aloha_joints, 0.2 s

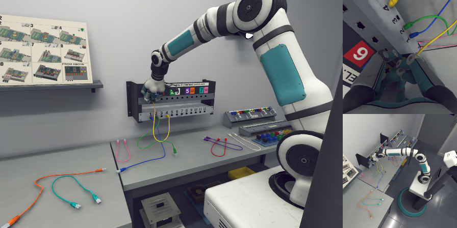R joints -16 22 89 -15 38 -64, 736 154 1121, 55 -1 -83, 1 100 0, 7, tips 0 -6 142, -14 4 115, 6 11 137, -7 15 140, 20 7 90. Torso joints 654. Base. Camera -142 447 1308, 87 -40 -27, -41 -91 2
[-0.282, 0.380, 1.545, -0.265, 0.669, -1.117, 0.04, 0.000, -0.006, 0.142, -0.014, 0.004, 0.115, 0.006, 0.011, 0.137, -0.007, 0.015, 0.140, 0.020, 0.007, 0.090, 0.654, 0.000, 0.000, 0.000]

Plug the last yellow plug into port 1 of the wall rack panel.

[-0.280, 0.391, 1.530, -0.268, 0.654, -1.123, 0.00, 0.000, 0.018, 0.119, -0.019, 0.006, 0.107, 0.000, -0.001, 0.130, -0.005, 0.000, 0.132, 0.020, 0.006, 0.093, 0.654, 0.000, 0.000, 0.000]
